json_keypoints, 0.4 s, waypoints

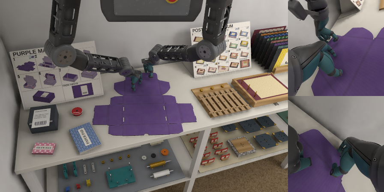R 350 -43 7, -13 -3 -99, 95 28 -13, 30, tips 16 17 107, 15 81 109, 6 44 74, -10 40 67. L 239 33 17, -1 -2 -100, -86 50 -1, 36, tips 16 -14 124, 15 -85 125, 6 -44 73, -10 -40 65. Base. Camera -860 83 908, 75 -6 -66, -6 -100 3
{"right": {"points": [365.1, -38.6, 126.1, 326.2, -49.7, 10.4, 373.9, -35.8, 3.9], "thumb": [15.9, 17.3, 106.6], "index": [15.3, 81.1, 108.8], "middle": [6.2, 43.8, 74.2], "ring": [-10.0, 40.1, 66.6]}, "left": {"points": [239.4, 35.9, 136.8, 214.6, 47.4, 16.7, 262.7, 19.2, 17.0], "thumb": [15.8, -13.7, 123.8], "index": [15.4, -85.2, 125.3], "middle": [6.1, -43.6, 72.8], "ring": [-10.0, -40.5, 64.5]}, "base": [0.0, 0.0, 0.000]}

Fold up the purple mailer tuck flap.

{"right": {"points": [353.2, -36.0, 140.0, 320.5, -45.5, 23.5, 354.2, -35.6, 18.7], "thumb": [15.9, 17.2, 106.7], "index": [17.1, 69.2, 105.9], "middle": [6.2, 43.8, 73.5], "ring": [-10.0, 40.1, 66.7]}, "left": {"points": [233.3, 40.2, 122.8, 203.6, 56.6, 2.9, 261.8, 22.5, 2.8], "thumb": [14.8, -4.1, 124.1], "index": [15.1, -90.4, 126.1], "middle": [6.1, -43.7, 72.6], "ring": [-10.0, -40.4, 64.6]}, "base": [-0.1, 0.0, -0.001]}
